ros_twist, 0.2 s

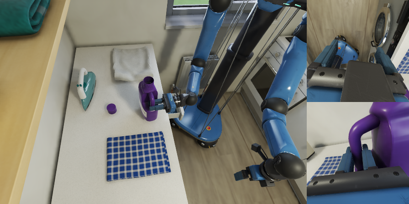R 654 -223 183, 76 -65 -1, -65 -76 -2, 24. L 679 316 184, 0 0 -100, 61 -79 0, 94. Camera 1022 21 907, -46 -29 -84, -59 80 5

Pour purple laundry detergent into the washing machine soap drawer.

right_twist: {linear: {x: 0.001, y: 0.001, z: -0.003}, angular: {x: -0.06, y: 0.00, z: 0.00}}
right_gripper: {position: 0.001}
left_twist: {linear: {x: 0.000, y: 0.000, z: 0.000}, angular: {x: 0.00, y: 0.00, z: 0.00}}
left_gripper: {position: 0.094}
